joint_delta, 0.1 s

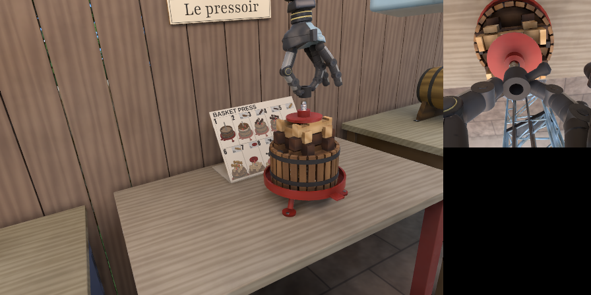R joints 34 36 -3 133 2 16 91, 409 -266 383, -8 4 -100, -63 -77 2, 31, tips 0 -29 175, 30 95 177, 0 25 178, -30 95 176. Torso joints 807. Camera 120 602 525, 55 -76 -34, -83 -55 -9

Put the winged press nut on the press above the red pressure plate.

R500506501497501498500485t500518494i500500500m500473489r500501500 T501
